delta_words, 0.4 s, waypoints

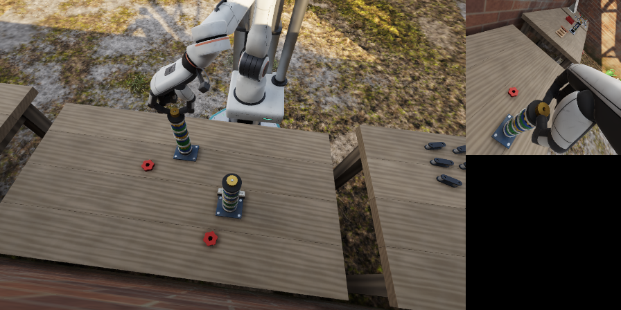R -174 591 492, 0 100 -2, -100 0 -1, 14, tips 23 42 154, 25 89 156, 9 64 89, -15 61 80, -31 59 72. Base. Camera 853, 3 87 49, 100 -4 0

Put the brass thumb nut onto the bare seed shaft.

R right 1 down 1 tipaway 1 cw 15 close 14t502508498i501492497m500500500r500500500l501499500 B500500500
